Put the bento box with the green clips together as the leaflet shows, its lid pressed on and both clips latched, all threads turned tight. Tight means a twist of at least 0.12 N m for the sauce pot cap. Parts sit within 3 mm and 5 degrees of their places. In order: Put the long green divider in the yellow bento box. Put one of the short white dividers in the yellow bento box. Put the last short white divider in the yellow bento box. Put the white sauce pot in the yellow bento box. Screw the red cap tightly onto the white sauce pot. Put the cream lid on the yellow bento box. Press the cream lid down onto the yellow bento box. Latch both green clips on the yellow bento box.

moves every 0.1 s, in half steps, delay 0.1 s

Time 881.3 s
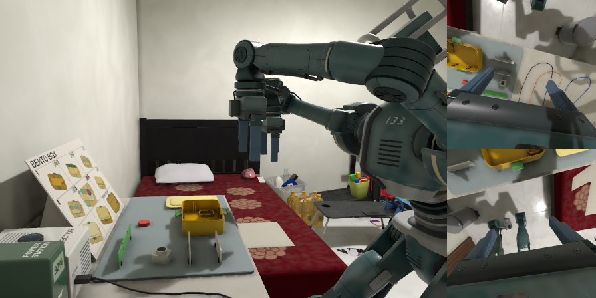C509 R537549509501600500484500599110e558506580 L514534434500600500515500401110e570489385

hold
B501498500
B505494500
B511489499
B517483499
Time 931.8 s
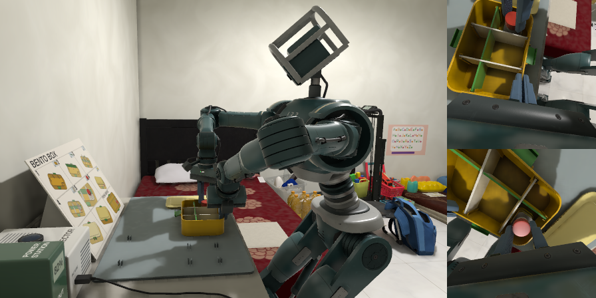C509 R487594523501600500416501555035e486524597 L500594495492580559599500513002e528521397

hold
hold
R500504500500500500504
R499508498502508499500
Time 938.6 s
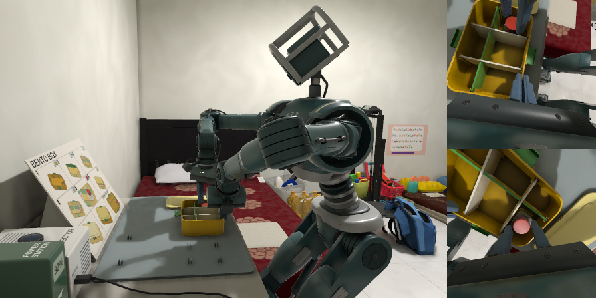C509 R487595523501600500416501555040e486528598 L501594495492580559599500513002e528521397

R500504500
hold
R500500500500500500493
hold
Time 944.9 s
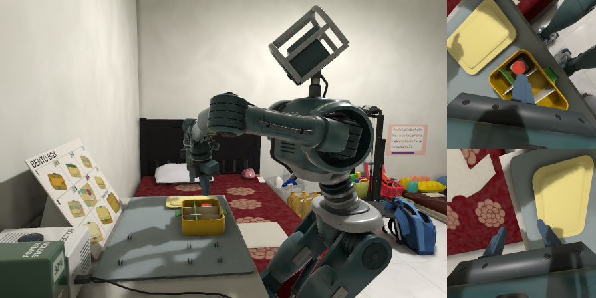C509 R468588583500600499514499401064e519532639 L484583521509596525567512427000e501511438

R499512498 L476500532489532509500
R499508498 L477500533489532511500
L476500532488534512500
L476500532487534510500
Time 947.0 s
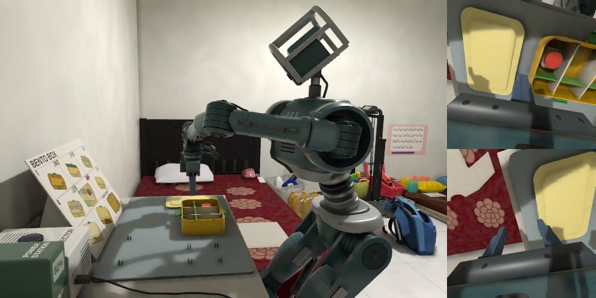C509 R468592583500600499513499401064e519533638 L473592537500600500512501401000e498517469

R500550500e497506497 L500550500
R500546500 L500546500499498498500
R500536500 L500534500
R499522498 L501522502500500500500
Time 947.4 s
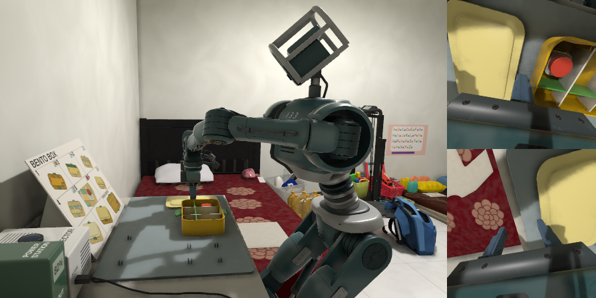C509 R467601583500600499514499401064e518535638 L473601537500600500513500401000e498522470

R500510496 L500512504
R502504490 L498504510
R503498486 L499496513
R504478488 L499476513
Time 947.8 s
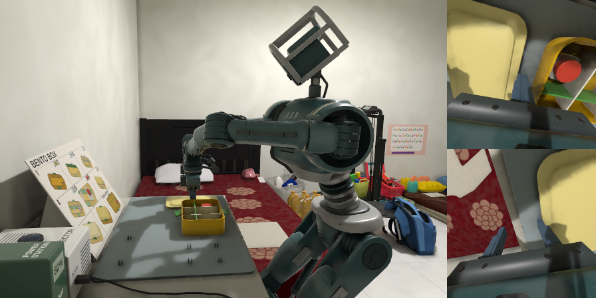C509 R468603582500600500513500401062e517535637 L473603538500600499513499401000e498523472

R502454488 L501452513
R501430487 L502430510e503454497
R499420481497496499500 L505420507504496500500
R495430467497484499500 L514428496504486500500
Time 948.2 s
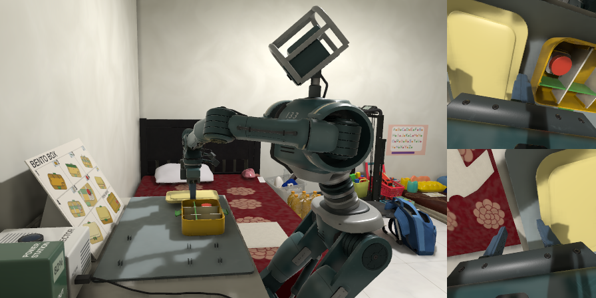C509 R467593582500600501513501401062e517532637 L473593538500600498513498401000e498515471

R487446453496472500500 L524446486504474500500
R484468442496464500500 L530466479504466500500
R483482438496462500500 L530480479504464500500
R484492435495460498500 L529490477504464500500
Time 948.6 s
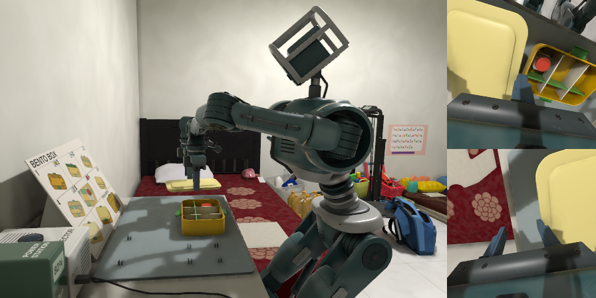C509 R464584575500600502532502405061e510531632 L478584532501600498532498405000e499508463

R485494433495460498500 L528492479505462502500
R487494432497460499500e459498459 L526492480505462502500
R488494429497460499500e457492453 L524492479505462502500
R490496428497460497500 L522494480503462501500
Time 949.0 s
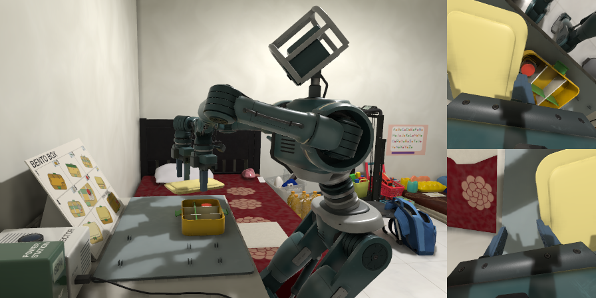C509 R460582563499600502556502417062e501530624 L484583526501600499556498417000e500504456

R493498425497462497500 L522494480503462501500
R495496426497462497500 L519492483503462503500
R497496425497460497500 L519492483503462503500
R499496425497460497500 L515492483503462503500
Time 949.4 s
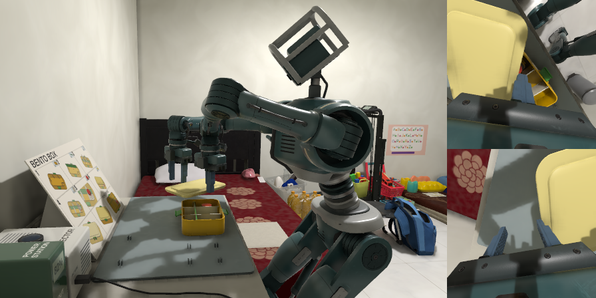C509 R457582549499600501576501435062e493530613 L490582521502600499576498435000e501500452

R500496422497462497500 L515494483503462503500
R502496421497462497500 L512494482503462503500e512476482
R506496422497460497500 L510492483502462504500
R508496421497460497500 L508492484502462504500
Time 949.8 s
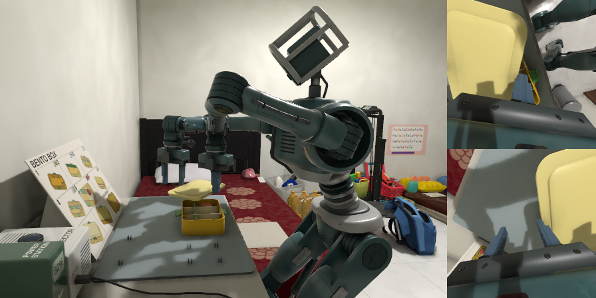C509 R455581535499600501591501458062e487530601 L495581517502600499591498458000e504496448

R510496420498460496500 L508494484502462504500
R513496421498462496500 L506494482502462504500
R513496423498462496500 L504494483502460504500
R515498422498460496500 L501492482502460504500
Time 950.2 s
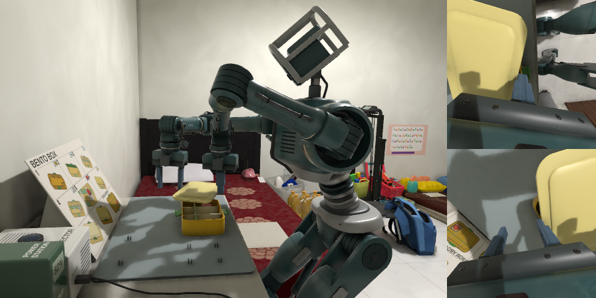C509 R456580520499600500599501484062e484530588 L499581513502600500599498483000e505493445

R518498423498462496500 L501494482502462504500
R520506433498466496500 L499502483502468504500
R519514447499472498500 L496512486500474504500
R515520468 L492516492500484504500
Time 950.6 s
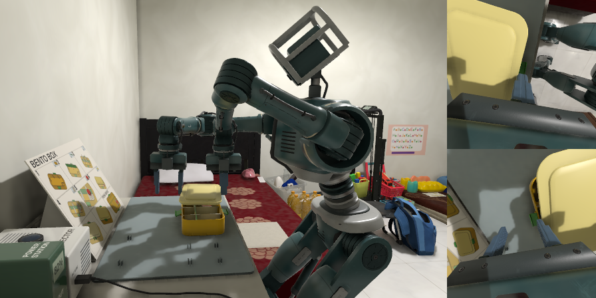C509 R458581505499600499600501509062e482530576 L501581509503600500600497508000e507492443

R512520488500494496500 L490516498
R510514498 L490512498
R508510499 L488506498
L490502498
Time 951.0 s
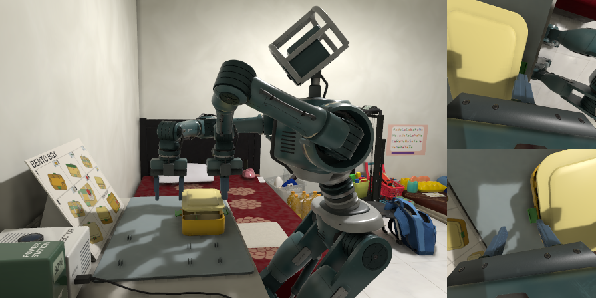C509 R458584503499600499599501513062e482531575 L501584509502600500599498513000e506493443

R510504498 L491500499
hold
hold
hold
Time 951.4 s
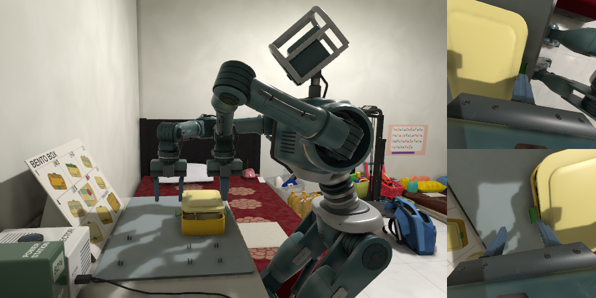C509 R458585503499600499599501513062e482531575 L501585509502600500599498513000e506493443

R511506500501496497500 L489506500500498504500
R511514500 L490514502500496504500
R511520500500496496500 L490518502500496504500
R510522498 L490518502500496504500
R508520499 L489516500
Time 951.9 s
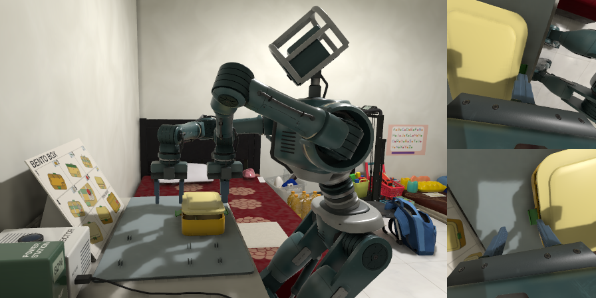C509 R458588503499600499599501515062e482533575 L501588510502600500599498514000e505495445

R508518499 L491514499e499498509
R509516501 L490512498
R511514500499498498500 L490510498
hold
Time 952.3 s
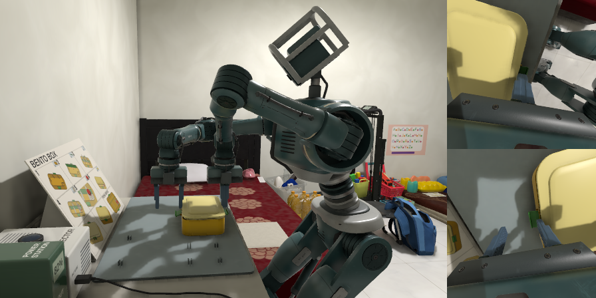C509 R458591503499600499599501515062e483535575 L501591510502600500599498515000e504495446

hold
hold
R500502500500500496500 L498498501500502504500
R494500500500502496500 L503496503
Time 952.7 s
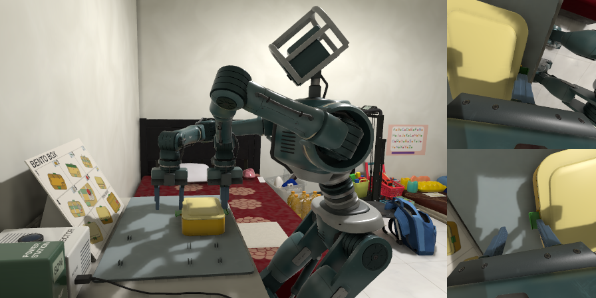C509 R458592503499600499599501515063e483535575 L501592510501600500599499514000e504495447

R494492500 L505488502502502504500
R498482501 L503482501
R513486501 L488486498
R526496504 L477496497
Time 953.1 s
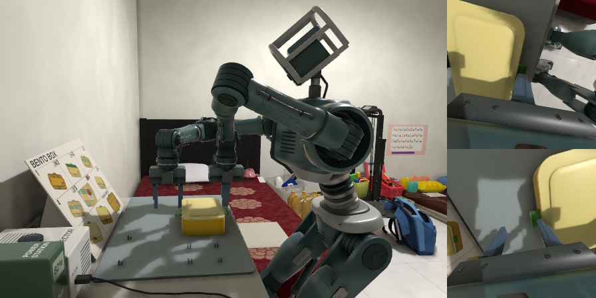C509 R458589503500600499599500514064e482534575 L501589510499600501599501513000e505494446

R519508503 L480508498
R507516501 L490514498
R500518500 L497518499
R500518500 L500518500
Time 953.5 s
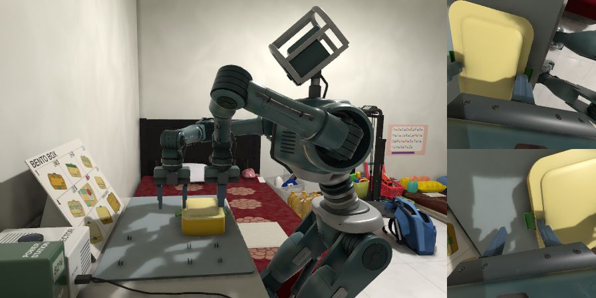C509 R461591503500600499599500514063e483535576 L498590510499600501599501514000e504495446

R500520500
R500518500 L500516500
R500506500 L502504499
R496494500501500502500 L504492500
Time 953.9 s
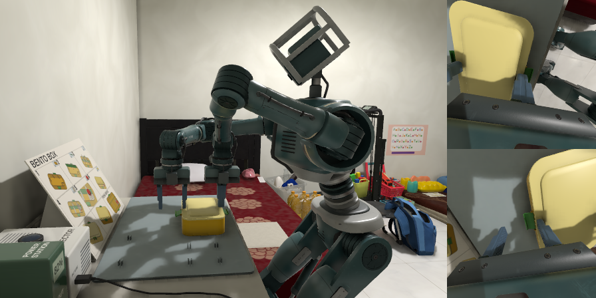C509 R461591503501600499599499514063e483535575 L498590510499600500599501514000e504495446

R484492498 L516492502
R474494496 L526494504
R481504497 L520506502
R493512499 L504512500
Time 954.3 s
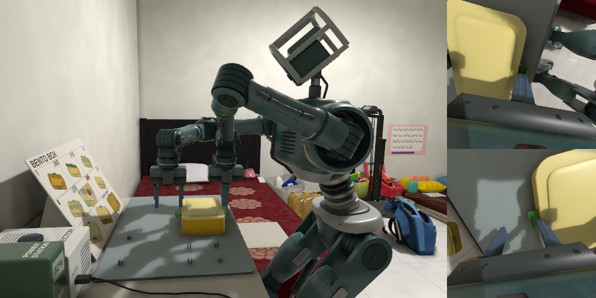C509 R457590503500600499599500514064e482534574 L502590510499600501599501514000e505494446

R507510501 L491510499
R516504502 L484502498
R514494503 L488494498
R511488500 L488488498
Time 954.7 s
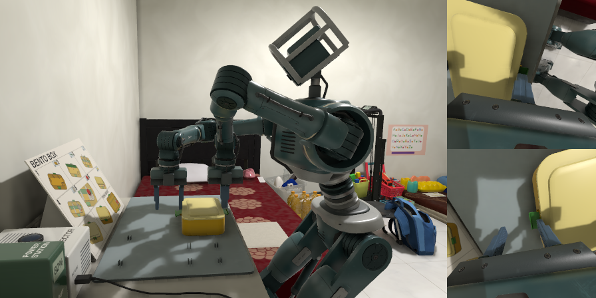C509 R458591503499600499599501514062e483535575 L501591510501600501599499513000e504496446

R508488499 L488486498
R510492498 L488488498
R511496500
hold
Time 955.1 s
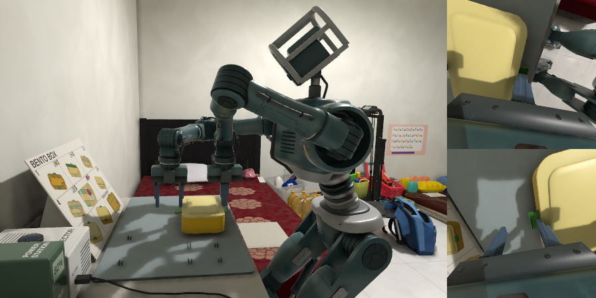C509 R458589503498600499599502514062e482534575 L501589510501600501599499513000e505495445

hold
hold
R510510502500500496500 L489506500
R508518503 L491514499500502504500
R501516502 L500512500
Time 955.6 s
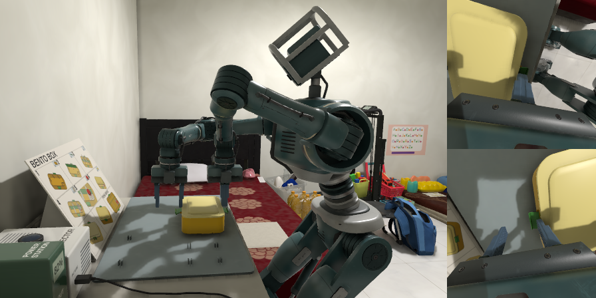C509 R458591503498600499599502513062e483534576 L501591510501600501599499512000e504496446

R488504498 L512502502e503486512
R470502495 L532500504
R458502494 L542502506
R467516494 L532518504
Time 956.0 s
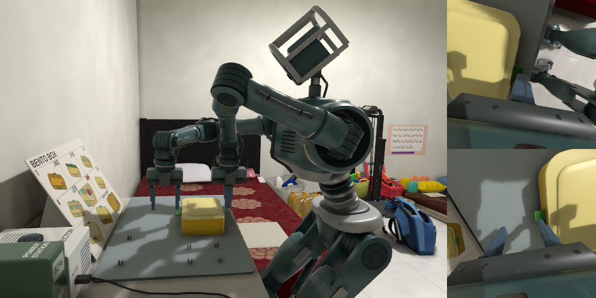C509 R453592503500600499599500514064e483534572 L507591511500600501599500512000e505493448

R484530498 L514532503
R498538501 L503538501
R504534500 L494534500
R511522500 L488520498
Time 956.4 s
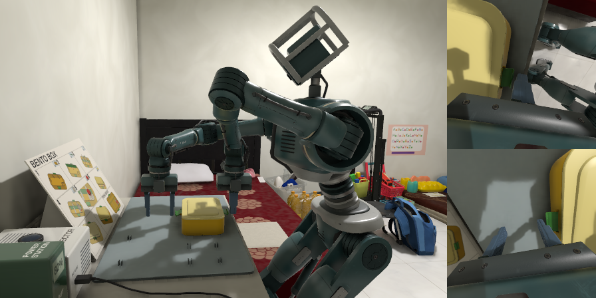C509 R451599502500600499599500514064e483538571 L508598511499600501599500512000e503497451

R514510503 L486508497
R512494504 L488494498
R507486501 L493484499
R506480500 L493478499
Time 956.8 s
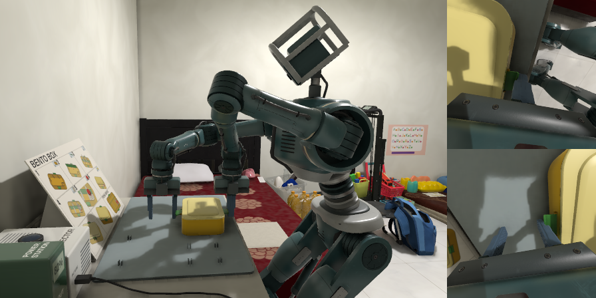C509 R453598503500600499599500514063e483538572 L507598511500600501599500512000e503498450

R506480500 L493478499
R511480500 L488478498
R515482500 L484480498
R522488502 L479486496
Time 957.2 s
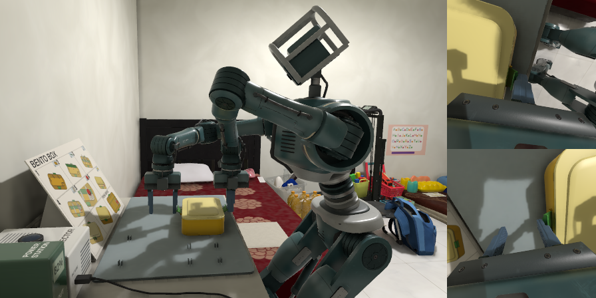C509 R454594503499600499599501514063e483535573 L506594511500600501599500512000e504496448

R527496502 L472492496
R528502504 L470498495
R529504503501500497500 L468500496
R525506503
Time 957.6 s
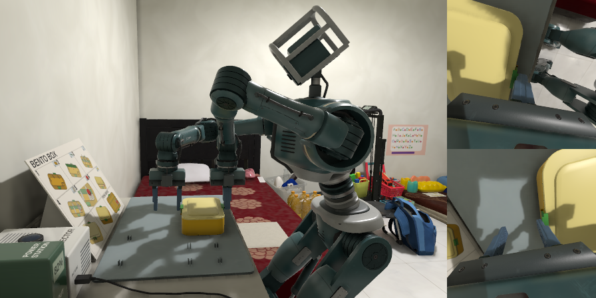C509 R457592503498600499599502512060e483535575 L503592510502600501599498512000e504496447

R524506501 L472502496
hold
hold
R503504497 L493500499
